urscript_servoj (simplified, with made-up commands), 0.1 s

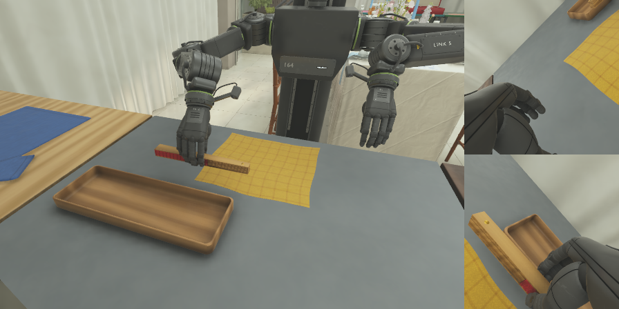R joints 74 34 -66 77 54 -68 31, 674 -178 73, 1 -1 -100, 99 15 1, 17, tips 12 24 104, 17 53 105, 3 52 105, -11 50 103, -23 49 92. L joints 100 58 -101 129 57 -72 75, 482 178 93, 0 0 -100, -100 4 0, 57, tips 13 -4 104, 18 -73 105, 3 -75 105, -10 -75 102, -23 -76 91. Torso joints 589. Base. Camera 1111 38 403, -79 -26 -55, -31 95 0
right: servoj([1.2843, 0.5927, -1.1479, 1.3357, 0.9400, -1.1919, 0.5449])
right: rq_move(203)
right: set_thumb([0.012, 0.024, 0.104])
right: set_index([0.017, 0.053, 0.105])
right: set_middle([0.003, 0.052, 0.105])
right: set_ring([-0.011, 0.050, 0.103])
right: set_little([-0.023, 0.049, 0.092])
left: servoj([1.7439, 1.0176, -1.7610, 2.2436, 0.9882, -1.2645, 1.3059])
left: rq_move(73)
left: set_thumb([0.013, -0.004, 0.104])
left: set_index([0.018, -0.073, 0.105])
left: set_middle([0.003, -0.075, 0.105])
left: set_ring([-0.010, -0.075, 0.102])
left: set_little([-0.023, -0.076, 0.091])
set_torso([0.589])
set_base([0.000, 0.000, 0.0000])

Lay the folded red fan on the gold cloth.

right: servoj([1.2970, 0.6532, -1.2558, 1.6658, 0.8799, -1.2975, 0.8653])
right: rq_move(250)
right: set_thumb([0.011, 0.045, 0.096])
right: set_index([0.017, 0.041, 0.101])
right: set_middle([0.003, 0.046, 0.103])
right: set_ring([-0.010, 0.045, 0.101])
left: servoj([1.7307, 1.0180, -1.7632, 2.3215, 0.9571, -1.2941, 1.3623])
left: rq_move(97)
left: set_thumb([0.013, -0.006, 0.104])
left: set_index([0.018, -0.072, 0.105])
left: set_middle([0.003, -0.074, 0.105])
left: set_ring([-0.010, -0.074, 0.102])
left: set_little([-0.023, -0.073, 0.092])
set_base([0.000, 0.000, -0.0002])
